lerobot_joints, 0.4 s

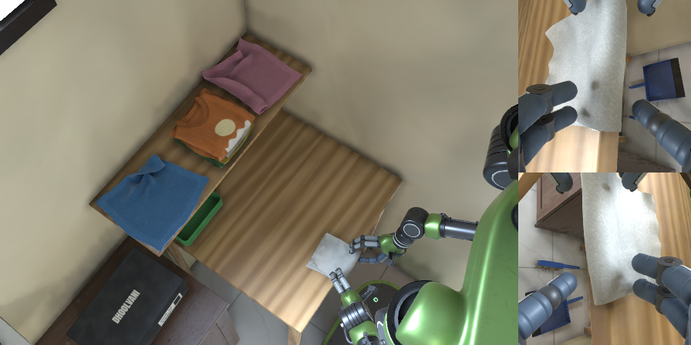R joints -14 -37 103 26 -58 -21, 281 -75 811, 65 53 -54, 64 0 77, 45, tips 0 -31 145, 12 30 147, -12 31 146. L joints -37 -34 102 20 -51 3, 283 27 808, 66 -53 -54, -64 0 -77, 45, tips 0 31 146, 12 -30 147, -12 -30 147. Torso joints 737. Base. Camera 187 497 2493, 29 -34 -90, -81 -58 -4
{"right_j1.pos": -14.4, "right_j2.pos": -36.7, "right_j3.pos": 103.4, "right_j4.pos": 26.2, "right_j5.pos": -58.3, "right_j6.pos": -21.1, "right_grip.pos": 35, "right_thumb_x.pos": 0.0, "right_thumb_y.pos": -31.4, "right_thumb_z.pos": 145.5, "right_index_x.pos": 11.5, "right_index_y.pos": 30.2, "right_index_z.pos": 146.7, "right_middle_x.pos": -11.5, "right_middle_y.pos": 30.5, "right_middle_z.pos": 146.5, "left_j1.pos": -36.7, "left_j2.pos": -33.7, "left_j3.pos": 101.8, "left_j4.pos": 20.3, "left_j5.pos": -50.8, "left_j6.pos": 3.4, "left_grip.pos": 35, "left_thumb_x.pos": 0.0, "left_thumb_y.pos": 31.5, "left_thumb_z.pos": 146.0, "left_index_x.pos": 11.5, "left_index_y.pos": -30.4, "left_index_z.pos": 146.6, "left_middle_x.pos": -11.5, "left_middle_y.pos": -30.0, "left_middle_z.pos": 146.9, "t1.pos": 737.4, "forward.pos": 0.0, "left.pos": 0.0, "turn_left.pos": 0.0}

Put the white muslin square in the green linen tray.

{"right_j1.pos": -12.7, "right_j2.pos": -35.2, "right_j3.pos": 103.6, "right_j4.pos": 26.0, "right_j5.pos": -60.5, "right_j6.pos": -21.9, "right_grip.pos": 35, "right_thumb_x.pos": 0.0, "right_thumb_y.pos": -31.6, "right_thumb_z.pos": 145.5, "right_index_x.pos": 11.5, "right_index_y.pos": 30.4, "right_index_z.pos": 146.7, "right_middle_x.pos": -11.5, "right_middle_y.pos": 30.9, "right_middle_z.pos": 146.5, "left_j1.pos": -33.0, "left_j2.pos": -32.5, "left_j3.pos": 102.1, "left_j4.pos": 21.1, "left_j5.pos": -53.4, "left_j6.pos": 0.1, "left_grip.pos": 35, "left_thumb_x.pos": 0.0, "left_thumb_y.pos": 31.7, "left_thumb_z.pos": 146.0, "left_index_x.pos": 11.5, "left_index_y.pos": -30.8, "left_index_z.pos": 146.6, "left_middle_x.pos": -11.5, "left_middle_y.pos": -30.2, "left_middle_z.pos": 146.9, "t1.pos": 737.5, "forward.pos": -0.1, "left.pos": 0.0, "turn_left.pos": 0.0}
